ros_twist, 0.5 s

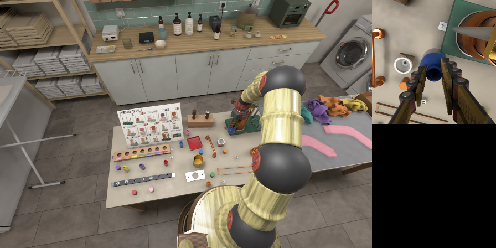R 611 -161 972, 0 0 -100, 40 -91 0, 25. Base. Camera 49 188 1895, 53 -2 -84, -3 -100 0

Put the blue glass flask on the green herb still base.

twist: {linear: {x: 0.007, y: -0.225, z: 0.087}, angular: {x: 0.00, y: 0.00, z: -0.02}}
gripper: {position: 0.014}
cmd_vel: {linear: {x: 0.000, y: 0.000}, angular: {z: 0.000}}
